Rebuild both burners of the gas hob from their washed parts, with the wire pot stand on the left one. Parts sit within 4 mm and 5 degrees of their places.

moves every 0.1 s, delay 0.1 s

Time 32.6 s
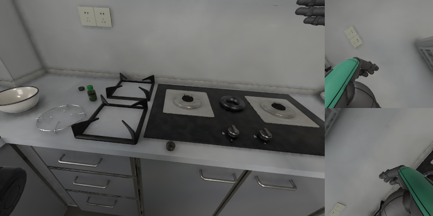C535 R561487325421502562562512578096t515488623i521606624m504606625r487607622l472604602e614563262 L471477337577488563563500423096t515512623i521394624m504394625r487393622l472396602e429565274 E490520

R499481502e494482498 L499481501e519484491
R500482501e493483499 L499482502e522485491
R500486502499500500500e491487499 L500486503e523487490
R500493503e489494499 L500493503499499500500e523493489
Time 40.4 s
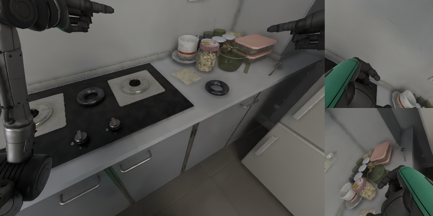C546 R577529351447538576584513552034t515512625i515578625m506544574r490540566l479539559e613568250 L455521359563529572577487437034t515488625i515422625m506457574r490460566l479461559e420579274 E500535

R500536525492504494500t500503500i500501500m500499500r500500499l500500501e496498510 L469539507490491507500t500497500i500499500m500499500r500499500l500500501e483505486
R499536525492504493500t500501500i500506501m500500501r500500501l500500501e495499512 L469539508489491507500t500499500i500494501m500500501r500500501l500500501
R499536524492505493500r500500501e491501514 L469539508489491507500r500500501
R499537525492505494500i500503500e488503516 L469539508490491507500
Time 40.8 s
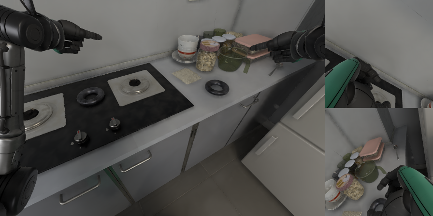C546 R577545362456552573588511545030t515516624i515577626m506544574r490540566l479539560e610568255 L441539362550546573586486450030t515484624i515422626m506457574r490460566l479461560e413581268 E500535

R500537525492504494500 L469538507490491507500
R500537525491504494500 L469539507490491506500
R500536525492504494500 L469539508490491506500
R499536525492504494500 L468539509490491507500
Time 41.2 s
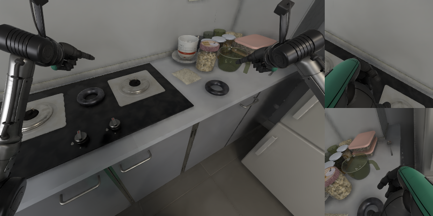C546 R577561373465564568592508539031t515516624i515578625m506544575r490540566l479539560e604570263 L427556365536560571592488464030t515484624i515422626m506457575r490460566l479461560e410583263 E500535

R499536525492504494500 L469539508490491507500
R499536525492504494500 L469539508490491507500e493498496
R499537525492504494500 L469539508490491507500e494497498
R499536525492504493500 L469538509491491506500e497497501
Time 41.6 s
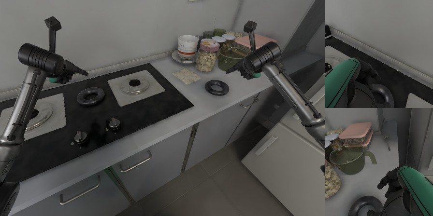C546 R577575383474574562594505534031t515516624i515578625m506544575r490540566l479539560e597571269 L414572368522572566597492476030t515484624i515422626m506457575r490460566l479461560e408583262 E500535

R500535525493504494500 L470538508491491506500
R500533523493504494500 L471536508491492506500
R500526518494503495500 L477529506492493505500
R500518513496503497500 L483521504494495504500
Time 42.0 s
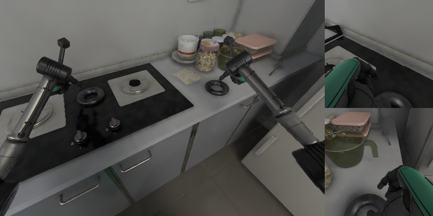C546 R577592393485583553596500528031t515516624i515578625m506544575r490540566l479539560e584569279 L400589372507582556599499489030t515484624i515422626m506457575r490460566l479461560e408581263 E500535

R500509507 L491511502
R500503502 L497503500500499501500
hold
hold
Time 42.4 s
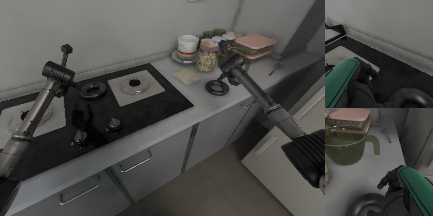C546 R577594395486584553596499526031t515516624i515578625m506544575r490540566l479539560e582568281 L398592372504584554600501492030t515484624i515422626m506457575r490460566l479461560e408581264 E500535

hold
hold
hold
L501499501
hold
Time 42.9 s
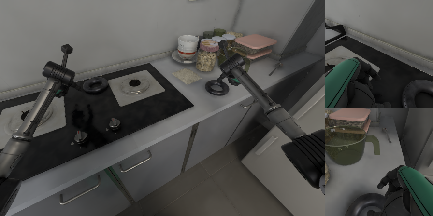C546 R577594395486584553596499526031t515516624i515578625m506544575r490540566l479539560e582568281 L398592372504584554600501492030t515484624i515422626m506457575r490460566l479461560e408581264 E500535

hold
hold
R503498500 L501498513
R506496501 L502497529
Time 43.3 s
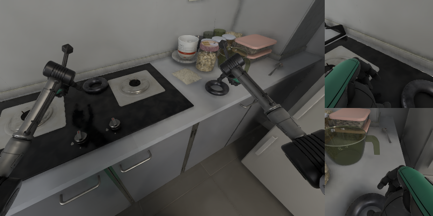C546 R577594395486584553596499526031t515516624i515578625m506544575r490540566l479539560e582568281 L398592372504584554600501492030t515484624i515422626m506457575r490460566l479461560e408581264 E500535

R508496502 L503497542
R507496501500500499500 L502496546
R506496500 L502496541500500501500
R505496500 L502496530
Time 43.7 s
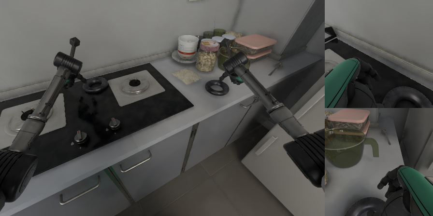C546 R580593396486584553596499526031t515516624i515578625m506544575r490540566l479539560e582567281 L399591388504584554600500492030t515484624i515422626m506457575r490460566l479461560e416573277 E500535

L502498516
hold
L499500500
hold
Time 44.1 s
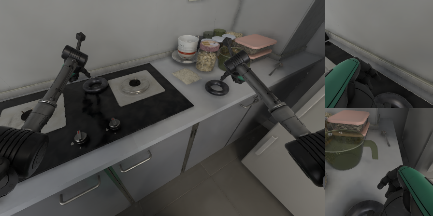C546 R581592396487584553596499527031t515516624i515578625m506544575r490540566l479539560e583567281 L399591396504584554600501492030t515484624i515422626m506457575r490460566l479461560e421566283 E500535

R501500500
hold
R500505500e503499499 L500505500
R500515499500500501500 L501515500
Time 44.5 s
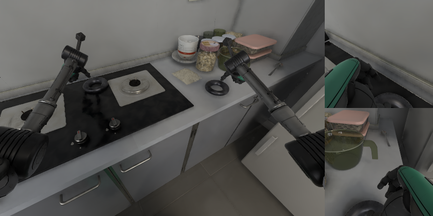C546 R581592396487584553596499527031t515516624i515578625m506544575r490540566l479539560e583567281 L399591396504584554600501492030t515484624i515422626m506457575r490460566l479461560e421567283 E500535

R501523499 L501523500
R500524500 L501524500
R499520500 L501520500
R499515500 L500515500e500501499
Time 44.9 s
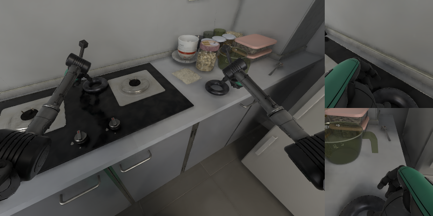C546 R581600396486584553596499526031t515516624i515578625m506544575r490540566l479539560e583569280 L399599396504584554600501492030t515484624i515422626m506457575r490460566l479461560e422568282 E500535

R500509499 L500510499e499500499
Le499500499
R500504500
Rt497499500 Lt498500500
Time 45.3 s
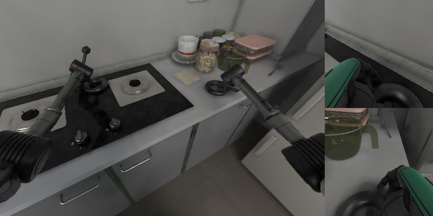C546 R581604396486584553596500526030t517516624i515578625m506544575r490540566l479539560e582570280 L400603397504584554600501492030t516484624i515422626m506457575r490460566l479461560e422569283 E500535

L500502501
Rt496499500
Li499500499
Rt497505500i500495500 Lt498495500i499505500
Rt498505500 Lt499495500i500505500
Li500505500
Rt498505500i500496500 Lt499496500i500506500
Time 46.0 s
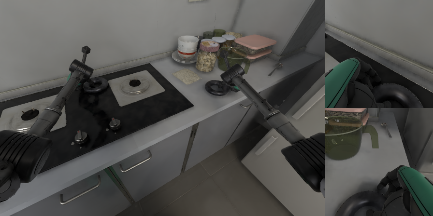C546 R581604396485584553596500527028t517517624i515575625m506544575r490540566l479539560e582570281 L400603397504584554600501492026t516482624i515425626m506457575r490460566l479461560e422569283 E500535

Ri500496500 Lt499496500i500505500
Ri500496500 Lt499496500i500505500
Rt498505500i500496500 Lt499496500i500506500
Rt498506500i500496500 Lt499495500i500506500
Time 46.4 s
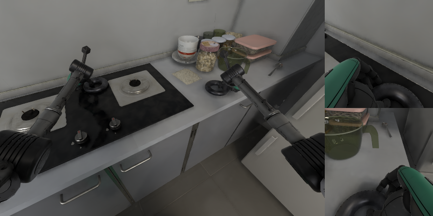C546 R581604396485584553596500527024t517518625i515570625m506544575r490540566l479539560e582570281 L400603397504584554600501492020t517478625i515431626m506457575r490460566l479461560e422569283 E500535

R502504501500500499500i500496500 Lt498495500i500506500
Rt498507500i500501500 Lt498495500i500506500
R501504500t498507499 Lt499498499i500503499
Rt498508499 Lt500483495i502518494m500500498r500500498l500500499
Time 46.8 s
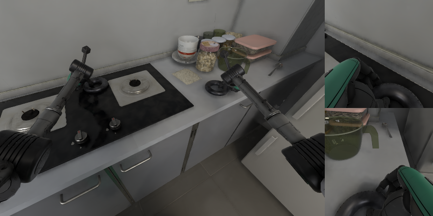C546 R581604397485583553596500527022t517519625i515569626m506544575r490540566l479539560e582570280 L400603397504584555600501492014t516475625i515435626m506457575r490460566l479461560e422569283 E500535

Rt498508499 Lt502467487i506531485m500500497r500500497l501500497
Lt504457480i508539478m500500497r500500497
Rt497506500 Lm500500497r500500497l501499497
Li508539478m500500497r500500497
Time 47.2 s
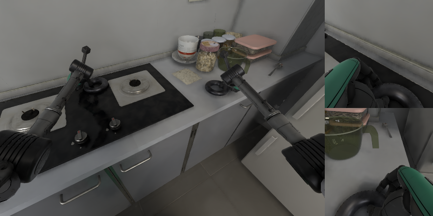C546 R581604396485583553596500527017t518524625i516569625m506544575r490540566l479539560e582570280 L400603397504584554600501492011t516473624i515438625m506456572r490460564l479461557e422569283 E500535

Rt497506499 Lm500500497r500500497l500500498
Rt497507499 Lm500500497r500500497l500500498
Rt497507499
Rt497508498i500494499m500500499 Lm500500497r500499497l500499498
Rt500523492i503478493m500500497r500500498l500500498
Rt502537483i506465485r500500497l501500497 Lm500500497l500499498
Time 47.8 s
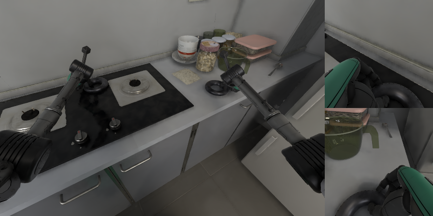C546 R581604396486583553596499527011t518529625i516568625m506544573r490540566l479539559e582570280 L400603397504584554600501492011t517473624i516437625m507456566r490459558l479459553e422569283 E500535

Rt502541479i506462481m500500497r500500497 Lr499499498
Ri507461481m500500497r500500497l501501497
Rm500500497r500500497 Lm500499498r500499499
Rm500500497r500500497l500500498
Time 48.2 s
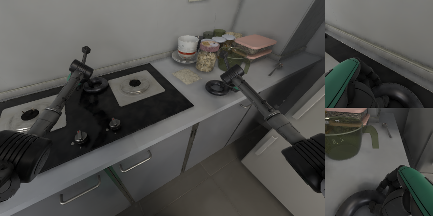C546 R581604396486583553596499527009t518531624i515567625m507544570r490540562l479540556e582570280 L400603397504584554600501492011t517473624i516437625m507456564r490458556l478459551e422569283 E500535

Rm500500497r500500497l500500498
R501498500 L500496500
R501490500m500500497r500501497l500501498 L500484500
R501482501t502536483i507463483m500500497l500501498 L502473500t503462483i507537480r499499499l500500499
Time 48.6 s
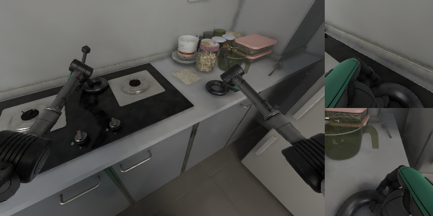C546 R581604396486584553596499527009t517532624i515568625m507544567r490540559l479540553e582570280 L400602396503584554600501492012t516473624i516437625m507455562r490458556l478459551e422569282 E500535

R500478500t502529487i505469487m500500497l500501498 L505469498t504468488i506531486
R500479498t505533485i506465485m500501498r499501499 L512470494t506464485i506534483
R501480497t507537482i506462482l500501499 L521472491500501499500t508460482i508537480
R502479497t510539480i504461480r500501499 L532477488500502499500t508458480i508539478
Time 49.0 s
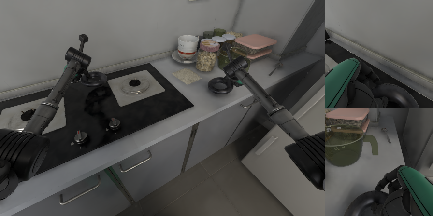C546 R581595396486584553596499527010t511531624i517567625m507545563r490541557l478542551e584568280 L405589394504584554600501491012t513473624i515438625m507455562r490457555l478458550e422568282 E500535

R503478494499501501500t512540479r500502499 L541484485500502499500
R506478489499502501500 L547491483500502500500t508458480e508511495
R510480482500503500500t511540479i507462481 L548496483500502500500e509511496
R513486476500503500500e520502487 L548499483500503499500
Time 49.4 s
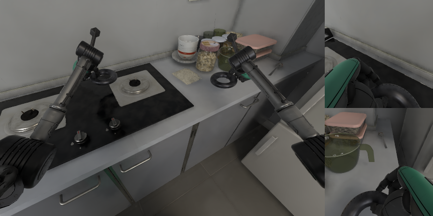C546 R583587392487584553597499525010t514531624i516567625m507545563r490543556l478542551e586567280 L421585389505584554599501489012t514473624i516438625m507455562r490457555l478459550e424572281 E500535

R514494473499503500500e522504483 L549501483
R514500473499503500500 L548502483500502499500
R513505475499503501500 L546506483499502500500
R511506480500503501500 L539507485499502500500
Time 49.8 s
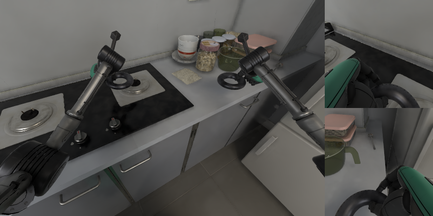C546 R589585382490584553598499520010t518531624i515567625m507545563r490543556l478542551e594568273 L441585382507584554599501486012t514473624i516438625m507455562r490457555l478458550e429577279 E500535

R507506486 L530507489500502499500t509458480
R504504491500502500500 L519505493500502499500
R501502496499501500500 L508502496
hold
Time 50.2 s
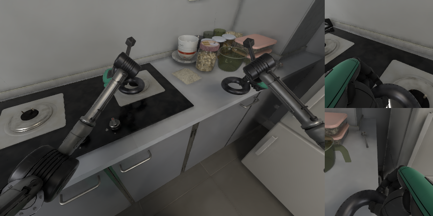C546 R592587376491584554599499517010t518531624i515567625m507545563r490543556l478542551e598571268 L452588378508584554599501483012t515473624i516438625m507455562r490457555l478458550e435580278 E500535

hold
hold
hold
Lt508458480i508538479
R501498498
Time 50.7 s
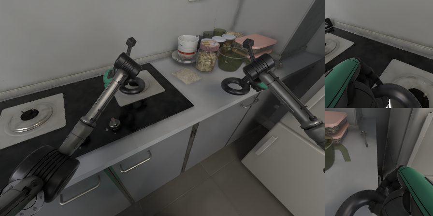C546 R592588377491585553598499517010t518531624i515567625m507545563r490543556l478542551e598571268 L452588378509584554599501483012t516473624i516438625m507455562r490457555l478459550e435580278 E500535

hold
hold
Rt505540479
hold
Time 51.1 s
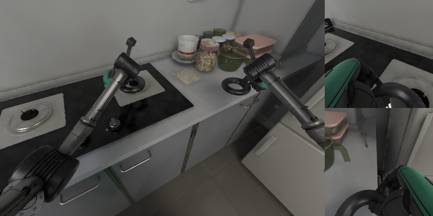C546 R592588376491585553598499517010t518531624i515567625m507545563r490543556l478542551e598571268 L452588378509584554599501483012t518473624i515438625m507455562r490457555l478459550e435580278 E500535

hold
B501502507
B503505520
L498499499 B504509535
B505513548
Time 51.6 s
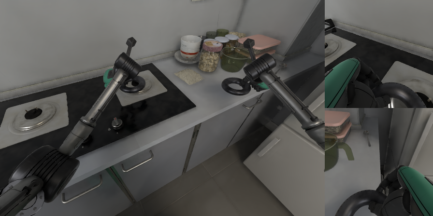C546 R592588376491584553598500517010t518531624i515567625m507545563r490543556l478542551e598571268 L452588378508584554599501483012t519473624i515438625m507455562r490457555l478459550e434580278 E500535

B506517559
B507519568
Lt503458480 B507520573
B508520575
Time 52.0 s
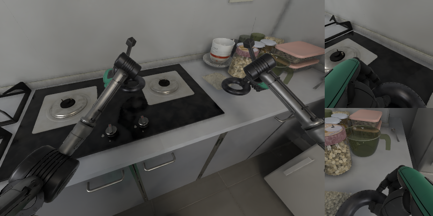C546 R592588376491585553598499517010t518531624i515567625m507545563r490543556l478542551e598571268 L452588378508584554599501483012t519473624i515438625m507455562r490457555l478458550e435580277 E500535

B508519573
B507518568
B506517560
B505514550
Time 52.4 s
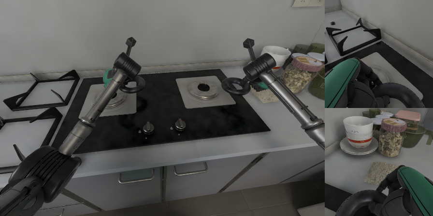C546 R592588376491585553598499517010t518531624i515567625m507545563r490543556l478542551e596571270 L452588378509584554599501483012t518473624i515438625m507455562r490457555l478458550e433580276 E500535

R501498499501500501500t504540480 B504510538
B503506523
hold
hold
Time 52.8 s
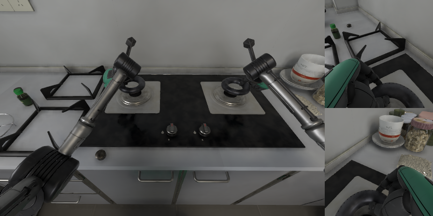C546 R592588376491584553599499517010t517531624i515567625m507545563r490543556l478542551e599571268 L452588378509584554599500483012t517473624i515438625m507455562r490457555l478458550e435580277 E500535

L501498499
hold
R498498499
hold
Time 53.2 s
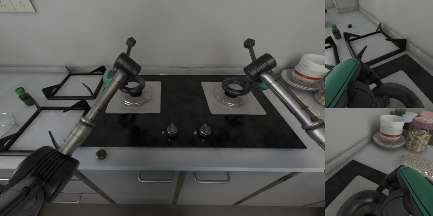C546 R592588376491584553598500517010t517531624i515567625m507545563r490543556l478542551e598571268 L452588378509584554599501483012t517473624i515438625m507455562r490457555l478458550e435580278 E500535

hold
R498504499501500499500 L507504497501500501500
R495510500502500497500 L513510495501500503500
R495513500 L511514496
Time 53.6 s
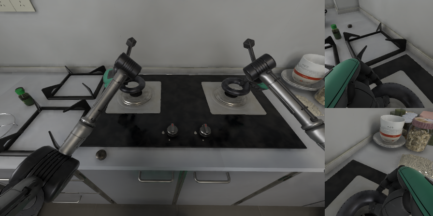C546 R592589376492584554598498517010t517531624i515567625m507545563r490543556l478542551e598572267 L454590378507584554599502483012t517473624i515438625m507455562r490457555l478458550e436581277 E500535

R498511500 L504513498
R500507499500500500500 L501509499
hold
hold
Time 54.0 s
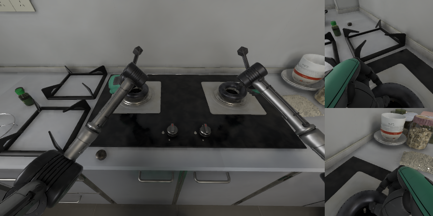C546 R591594377494584554598496517010t517531624i515567625m507545563r490543556l478542551e597573267 L456595377506584554598504483012t517473624i515438625m507455562r490457555l478459550e437582276 E500535

R500498499500500500500
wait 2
R499498500 L499498499
hold
R499498499 L499499499
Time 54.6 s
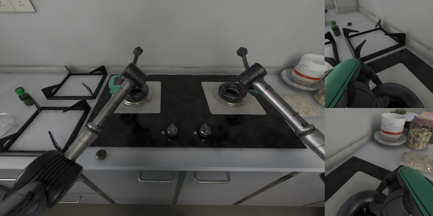C546 R591594377494584554598496517010t517531624i515567625m507545563r490543556l478542551e597573267 L456595377506584554598504483012t517473624i515438625m507455562r490457555l478459550e437582276 E500535

hold
R500498499
hold
R500500500 L500500499
R500504500 L499504499t503459480
R501506499 L499506499
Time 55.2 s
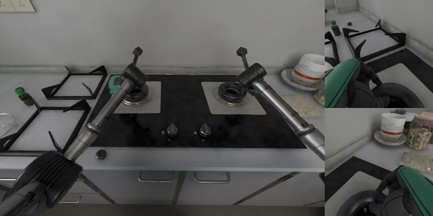C546 R591594377494584554598496517010t517531624i515567625m507545563r490543556l478542551e597573267 L455596377506584554598504483012t517473624i515438625m507455562r490457555l478458550e437583275 E500535

R502506499 L498506499
R502503499
L499501500
hold
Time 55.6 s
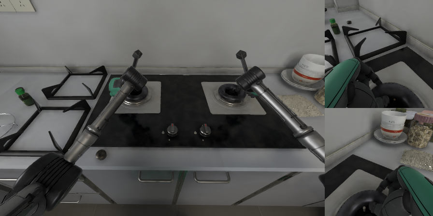C546 R591596377494584555598496517010t517531624i515567625m507545563r490543556l478542551e597574266 L455598377506584554598504483012t516473624i515437625m507455562r490457555l478459550e436583275 E500535

hold
R500500500
hold
R500500500t502522492i503479493 L500501500500500501500t502478493i504521492
R500501500t499500500i500499500 Lt499500500i500501500
